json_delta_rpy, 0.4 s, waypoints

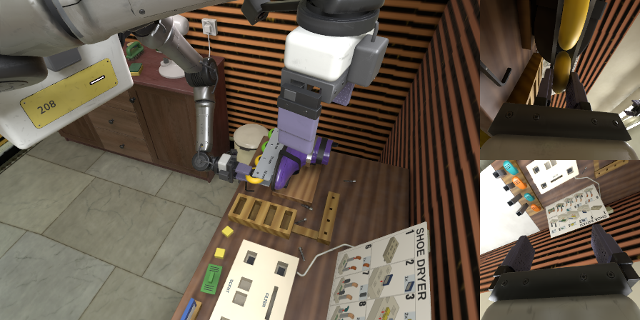R 620 36 667, 0 0 -100, 0 100 0, 94. L 310 334 85, 97 24 0, 0 0 100, 24. Base. Camera 713 -239 878, -42 55 -72, 82 58 -3

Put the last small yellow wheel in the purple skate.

{"right": {"position": {"x": -0.1, "y": 0.1, "z": -0.3}}, "left": {"position": {"x": 9.1, "y": 2.1, "z": 0.9}, "rotation": {"roll": 0.1, "pitch": -0.1, "yaw": 0.1}, "grip": 0.15}, "base": {"forward": 0.1, "left": -0.5, "turn_left": 0.0}}
